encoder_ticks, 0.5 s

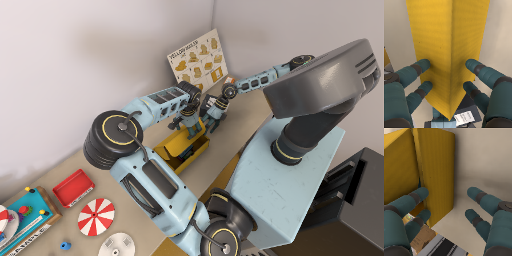R joints 79 75 -106 121 -75 43 -57, 376 -169 845, 4 60 -80, -3 -80 -60, 52, tips 18 -34 131, 19 34 131, -19 34 131, -19 -35 131. L joints 119 8 -113 103 -68 64 82, 389 -43 961, 6 -5 -100, 100 -5 6, 47, tips 19 31 131, 19 -32 131, -19 -31 131, -19 31 131. Torso joints 675. Base. Camera 80 299 1595, 38 -46 -80, -75 -67 3
2950,2907,842,3425,1198,2539,1400,52,18,-34,131,19,34,131,-19,34,131,-19,-35,131,3398,2144,758,3219,1278,2777,2980,47,19,31,131,19,-32,131,-19,-31,131,-19,31,131,675,0,0,2048

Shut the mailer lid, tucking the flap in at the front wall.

2949,2899,838,3421,1185,2541,1412,47,18,-30,131,19,34,131,-19,34,131,-19,-28,130,3484,2045,663,3400,984,2638,3349,45,19,31,131,19,-30,132,-19,-31,131,-19,31,131,675,0,0,2048
